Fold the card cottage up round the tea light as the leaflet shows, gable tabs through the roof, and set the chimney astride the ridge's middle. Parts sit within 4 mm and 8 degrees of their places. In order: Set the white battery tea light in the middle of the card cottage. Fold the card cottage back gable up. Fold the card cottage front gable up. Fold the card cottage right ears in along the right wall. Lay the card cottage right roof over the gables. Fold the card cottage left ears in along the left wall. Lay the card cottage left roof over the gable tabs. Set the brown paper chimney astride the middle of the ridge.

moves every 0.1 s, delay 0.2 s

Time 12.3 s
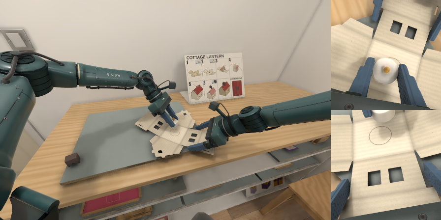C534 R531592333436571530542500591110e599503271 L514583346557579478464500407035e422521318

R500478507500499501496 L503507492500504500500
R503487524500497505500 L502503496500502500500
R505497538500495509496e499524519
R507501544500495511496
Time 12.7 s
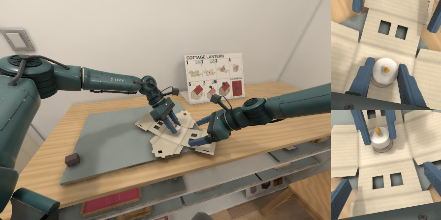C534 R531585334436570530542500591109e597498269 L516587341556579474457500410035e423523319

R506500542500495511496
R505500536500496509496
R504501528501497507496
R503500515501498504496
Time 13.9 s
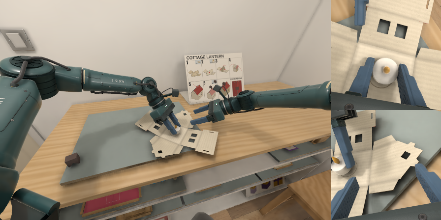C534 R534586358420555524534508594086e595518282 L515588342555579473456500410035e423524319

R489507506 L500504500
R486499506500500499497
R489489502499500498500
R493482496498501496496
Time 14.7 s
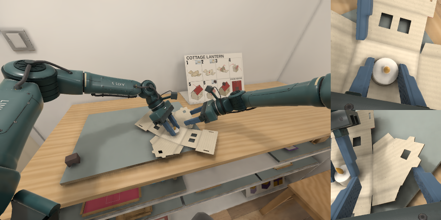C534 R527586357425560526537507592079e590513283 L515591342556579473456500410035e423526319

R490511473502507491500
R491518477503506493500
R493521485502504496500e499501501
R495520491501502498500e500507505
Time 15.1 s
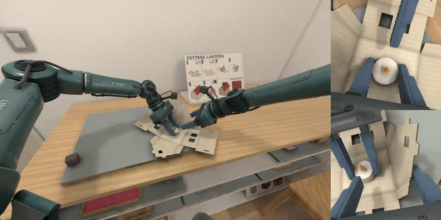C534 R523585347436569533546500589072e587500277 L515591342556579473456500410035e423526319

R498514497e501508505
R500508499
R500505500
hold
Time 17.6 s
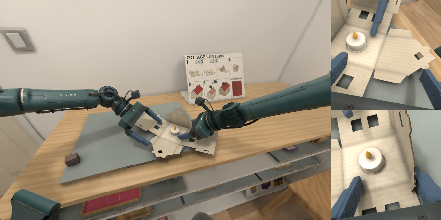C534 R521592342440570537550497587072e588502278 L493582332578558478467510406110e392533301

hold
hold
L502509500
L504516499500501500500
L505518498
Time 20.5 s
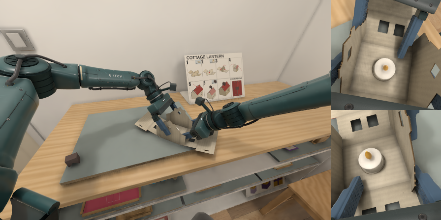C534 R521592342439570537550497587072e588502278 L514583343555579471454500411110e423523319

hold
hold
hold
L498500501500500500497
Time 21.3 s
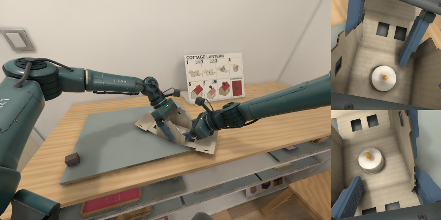C534 R521592342439570537550497587072e588502278 L517587341555579472454500411107e424525320

L499505500
R500501500 L500507500
R501497500 L500507501e503500501
R507494500500498500500
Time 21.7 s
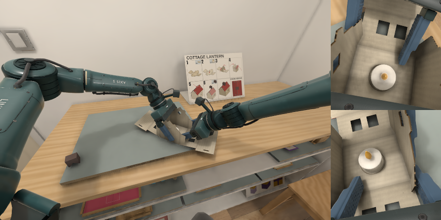C534 R521592342440570537550497587072e588502278 L516588341555579472455500411107e424525319

R514493499499496500510e509497494
R523494492498496501500e521499489
R526497484498497501524e528501484
R518499483e522500486
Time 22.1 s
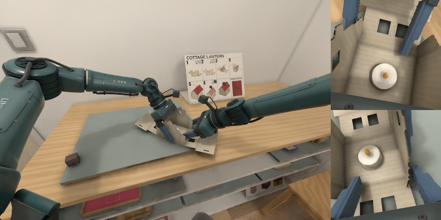C534 R525590341438571534547498588078e589501276 L516589342555579472455500411107e425524320

R506500487499499500519e511499491
R498500490e502497496
R495500493e498496498
R496500496e498497500
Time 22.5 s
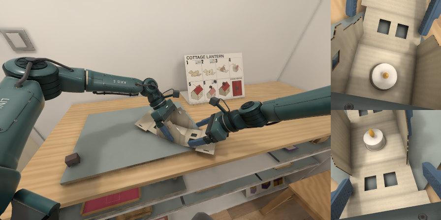C534 R531589335437571532545500589110e598501271 L516588342555579472455500411107e425524320

Re499499500
hold
hold
R493502503 L501506500
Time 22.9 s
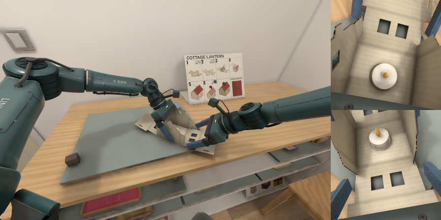C534 R530589333437571532545500589110e597500270 L516589342555579472455500411107e425524320

R487503505500501500474e488500508 L501507500
R490503504e490500507
R497501503500500500500e496499503
Re499500501
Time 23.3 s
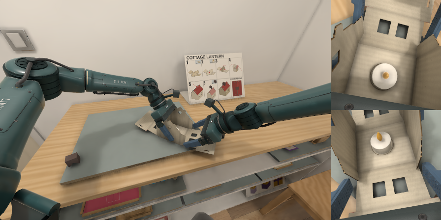C534 R526590334437571532545500589101e595500272 L516589342555578472455500411107e425524320

hold
hold
R500501500500500500490
R498501501
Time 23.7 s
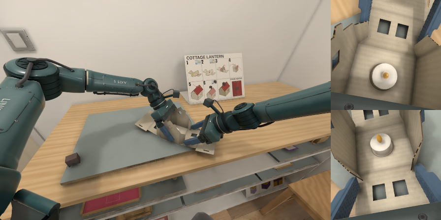C534 R526590335437571532545500589084e594500273 L516589342555578472455500411107e425525320

R496500503
hold
R498500502
hold
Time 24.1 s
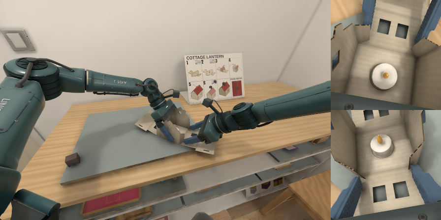C534 R525590335437571532545500589074e593500273 L516589342555578472455500411107e425525320

R499501501500500500494
hold
hold
hold
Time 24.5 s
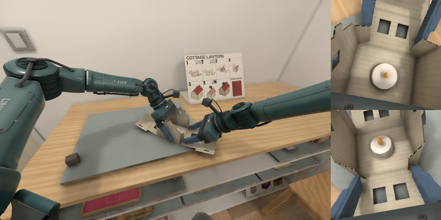C534 R525590335437571532545500589070e593500273 L516589342555578472455500411107e425525320

R497500502e495498501
R492500504e489497504
R489501506e486498506
R489501506
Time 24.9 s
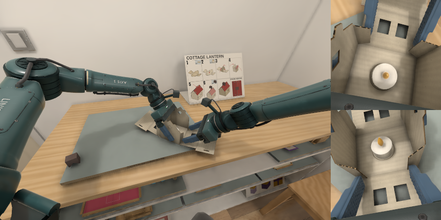C534 R524590336437571532545500589068e592500274 L516589342555578472455500411107e425525320

R491501505
R494501503
hold
hold
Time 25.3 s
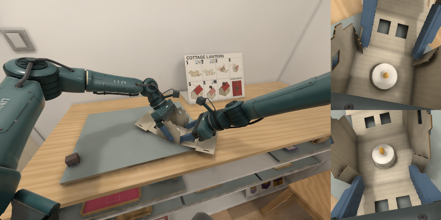C534 R521590337437571532545500589068e587499276 L516589342555578472455500411107e425525320

hold
R513496495e514498492
R528491488500500500492e529497481
R537488484500500501500e539499474
R526493488e528501480
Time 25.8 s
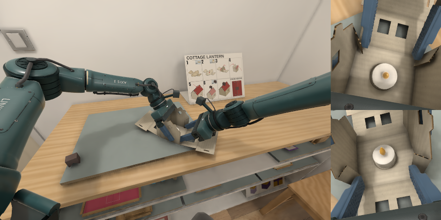C534 R522589337437571532545500589068e589499275 L517589342555578472455500411107e425525320

R511497495
hold
hold
hold
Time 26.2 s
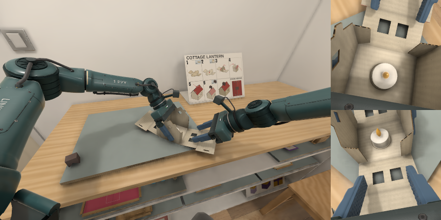C534 R532586332437570532545500589060e600499267 L516589342555578472455500411107e425525320

hold
hold
R499500501
R498499503502500501500
R496496506504501503500
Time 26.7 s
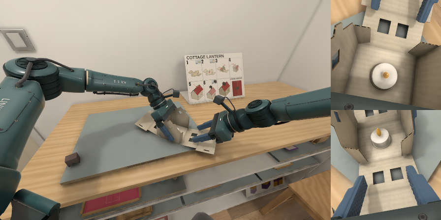C534 R532586332437571532545500589060e600498267 L516589342555578472455500411107e425525320

R495494509505502504500e507507501
R493491512507503505500e508508501
R493489515508504506500e511512500
R496488517509506506500e515516499
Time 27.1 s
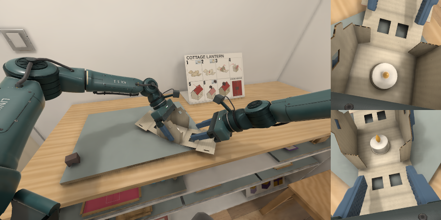C534 R531584334435567536546497589060e602500267 L516589342555579472455500411107e425525320

R501487519510508505500e516518498
R505488518509510503500
R510491517507510501500
R516494514504510500500e520525494
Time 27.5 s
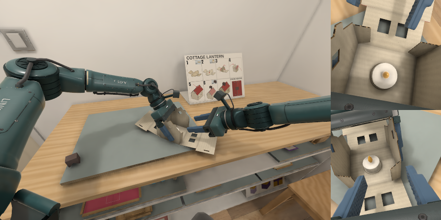C534 R529579341433555550554490583060e607506267 L516589342555578472455500411107e425525320

R520499510501510498500e521526492
R522505503498508496500e520526490
R522508497495505494500e518525489
R520511490492502494500e518525487
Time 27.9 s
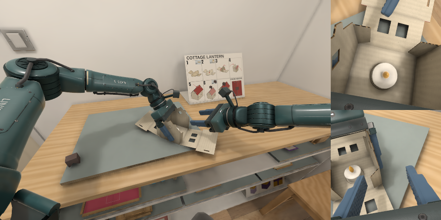C534 R535576347442552563566484573060e615516265 L516589342555579472455500411107e425525320

R518511484491498495500e516522486
R515511479490495496500e515521485
R511509476490492497500e513521486
R507507474491490498500e511517486
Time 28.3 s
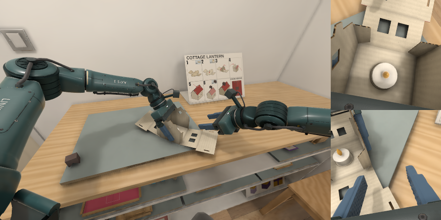C534 R543580343449562560568486572060e623526259 L516589342555579472455500411107e425525320

R505503474492488500500e509514487
R503501475494488501500e509512486
R502499479495490502500e506510490
R501499483496492502500e505507491
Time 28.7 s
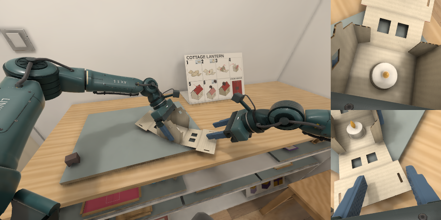C534 R547582333444570544557494582060e628533253 L516589342555579472455500411107e425524320

R501498488498493502500e503506494
R501499492499495501500
hold
hold
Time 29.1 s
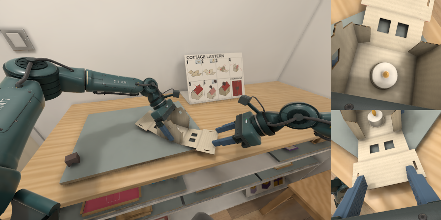C534 R548581325438571533546499589060e630537249 L516589342555578472455500411107e425525320

hold
hold
R513507496499501500480
R524515492
R519524493
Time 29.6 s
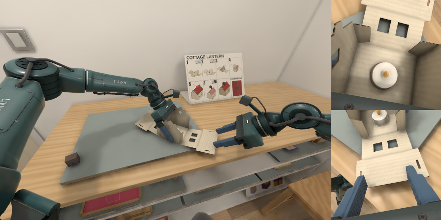C534 R548581324437571532545500589060e630537249 L516589342555578472455500411107e425525320

R504527499
R490519506
R482506510
R479491511
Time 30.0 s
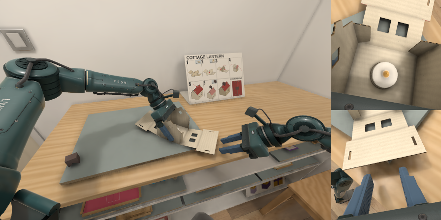C534 R553591322437571532546501589040e632541244 L516589342555578472455500411107e425525320

R480481511
R477478513500501500500
R473480515
R469485517e483485527
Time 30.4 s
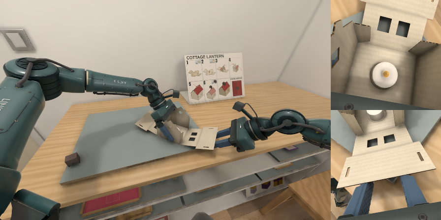C534 R545586327437571532546500589040e629540252 L516589342555578472455500411107e425525320

R468489517e481486527
R471491515e481491525
R474492514
R479493512
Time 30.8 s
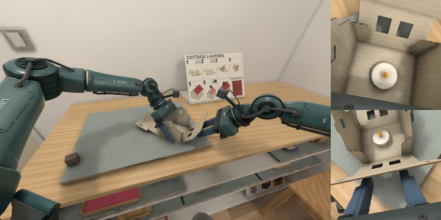C534 R532580333437571532546501589040e622534262 L516589342555578472455500411107e425525320

R483494509
R488492507
R491490505
R492492504
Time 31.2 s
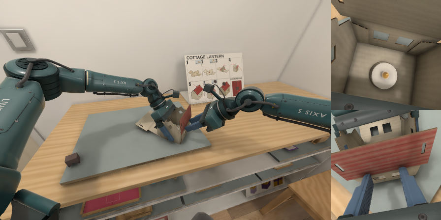C534 R524577337437571532546501589040e615533270 L516589342555578472455500411107e425525320

R492496504
R493498504
R492499505
R491500505
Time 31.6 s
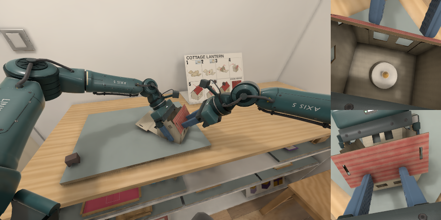C534 R521575339438571532546501589040e613531273 L516589342555578472455500411107e424525320

R491501505
R492500504
hold
L505505495501501502500
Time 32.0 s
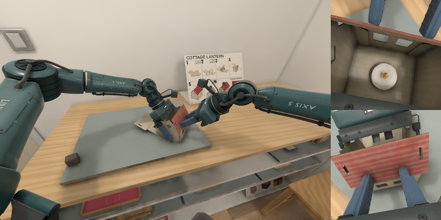C534 R520575340438572531546501589040e611531274 L515589343556578472455500411107e424526320

hold
hold
hold
hold
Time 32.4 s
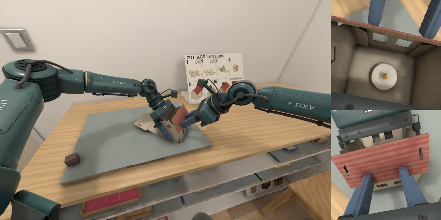C534 R520575340438572531546501589040e611531274 L515589343557577471455500411107e424526320

hold
hold
hold
R493500503
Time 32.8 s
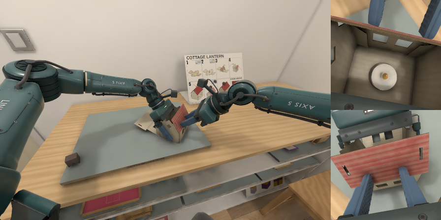C534 R520575340438572531546501589040e611531274 L515589343557577471455500411107e423526320

hold
hold
hold
hold
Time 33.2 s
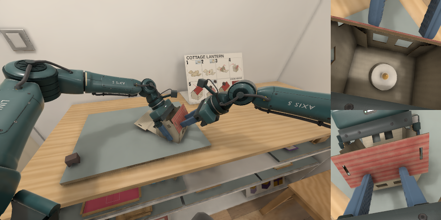C534 R520575340438572531546501589040e611531274 L515589343557577471455500411107e423526320

hold
hold
hold
hold
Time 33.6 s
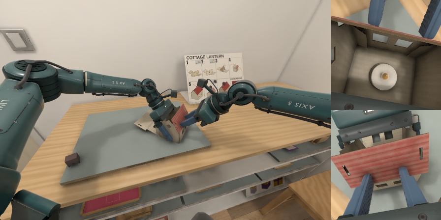C534 R520575340438572531546501589040e611531274 L515589343557577471455500411107e423526320

hold
hold
hold
R496498503
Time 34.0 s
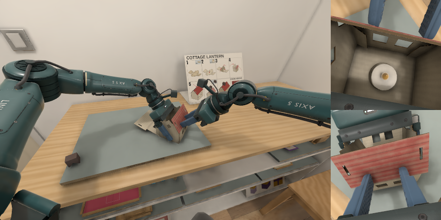C534 R520575340438572531546501589040e611531274 L515589343557577471455500411107e423526320

R498496502501499501500 L505505496
R501495501
R503497499501500501500 L504505497
R503499499 L503505498
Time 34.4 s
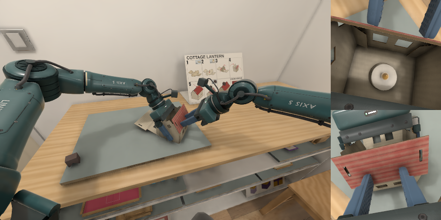C534 R520574340438572531545501589040e611531274 L516589342557577471455500411107e424526319

hold
R501501500
hold
hold
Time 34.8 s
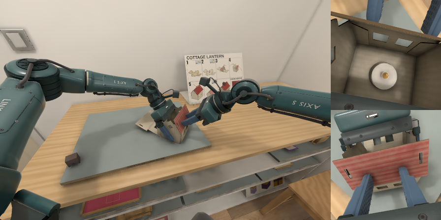C534 R521573339437571532545500589040e612531273 L516589342556578472454500411107e425525320

L502505500
hold
hold
hold
R500502501
